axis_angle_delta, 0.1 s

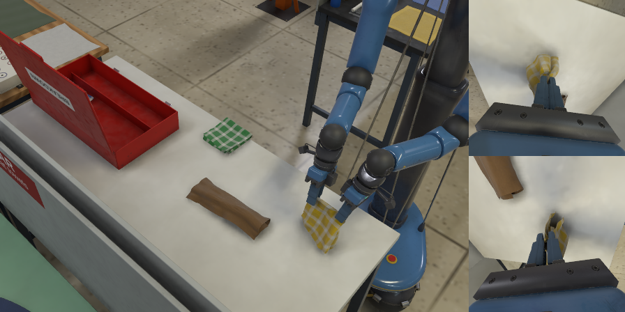R 566 -49 118, 30 7 -95, -95 -1 -30, 10. L 564 54 123, 30 -15 -94, 95 1 30, 4. Base. Camera 1457 400 1305, -52 -46 -72, -68 74 3

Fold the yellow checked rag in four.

right position: -1.8 0.0 -0.6; rotation: -0.16 -0.99 0.01 1.1; gripper: 0.6
left position: -1.8 0.0 -0.6; rotation: 0.14 -0.99 0.00 1.0; gripper: 0.4
base: 0.0 0.0 0.0
